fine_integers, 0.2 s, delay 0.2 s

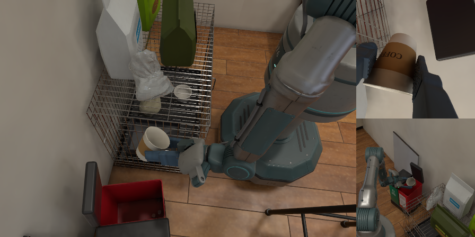R 549 385 586, 90 -11 -42, 31 84 45, 61. Camera 467 626 1190, 2 -53 -85, -99 -11 4
54875,38471,58644,6293,19100,2569,6122

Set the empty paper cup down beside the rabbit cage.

48439,31163,60573,4810,21729,534,5961
